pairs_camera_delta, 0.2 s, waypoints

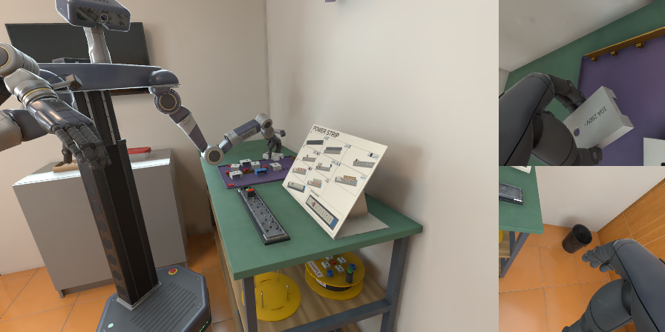R -367 -14 546, 6 94 33, 93 6 -35, 96, tips 15 -12 123, 21 106 124, 4 106 125, -13 107 122, -28 104 102. L 134 -64 1367, -10 89 45, -63 30 -72, 50, tips 15 -14 125, 24 -79 125, 6 -79 125, -10 -40 59, -21 -40 54. Base. Camera 454, -6 -94 -33

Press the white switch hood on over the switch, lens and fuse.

R: position x=+0 y=+0 z=+0 thumb thumb_x=+0 thumb_y=+0 thumb_z=+0 | L: position x=-12 y=-5 z=-10 rotation rx=+0.4 ry=+6.4 rz=+2.3 grip=-15 thumb thumb_x=+3 thumb_y=-42 thumb_z=-14 index index_x=-2 index_y=+22 index_z=-4 middle middle_x=-1 middle_y=+21 middle_z=-6 ring ring_x=+0 ring_y=-1 ring_z=-2 little little_x=+0 little_y=-1 little_z=-2 | base forward=+0 left=+0 turn_left=+0.0
